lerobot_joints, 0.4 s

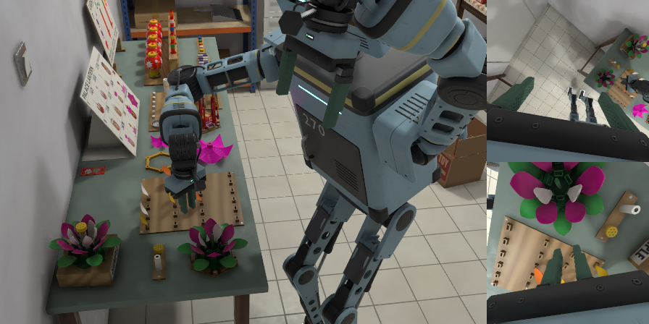R joints 88 37 -84 105 -107 88 141, 451 -162 122, -1 -1 -100, 96 27 -1, 20. L joints -6 147 60 62 127 -112 25, 446 318 687, 21 0 -98, 0 -100 0, 110. Torso joints 471. Base. Camera 898 867 1084, -42 -69 -59, -85 52 0
{"right_j1.pos": 87.8, "right_j2.pos": 37.4, "right_j3.pos": -84.1, "right_j4.pos": 104.9, "right_j5.pos": -106.8, "right_j6.pos": 88.4, "right_j7.pos": 141.5, "right_grip.pos": 18, "left_j1.pos": -6.5, "left_j2.pos": 146.9, "left_j3.pos": 59.5, "left_j4.pos": 62.3, "left_j5.pos": 127.4, "left_j6.pos": -112.4, "left_j7.pos": 24.6, "left_grip.pos": 100, "t1.pos": 470.9, "forward.pos": 0.0, "left.pos": 0.0, "turn_left.pos": 0.0}

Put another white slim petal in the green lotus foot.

{"right_j1.pos": 86.2, "right_j2.pos": 44.6, "right_j3.pos": -80.5, "right_j4.pos": 93.8, "right_j5.pos": -106.2, "right_j6.pos": 85.3, "right_j7.pos": 150.1, "right_grip.pos": 18, "left_j1.pos": -6.4, "left_j2.pos": 147.0, "left_j3.pos": 59.6, "left_j4.pos": 62.1, "left_j5.pos": 127.4, "left_j6.pos": -112.5, "left_j7.pos": 24.5, "left_grip.pos": 100, "t1.pos": 470.6, "forward.pos": 0.0, "left.pos": 0.0, "turn_left.pos": 0.0}
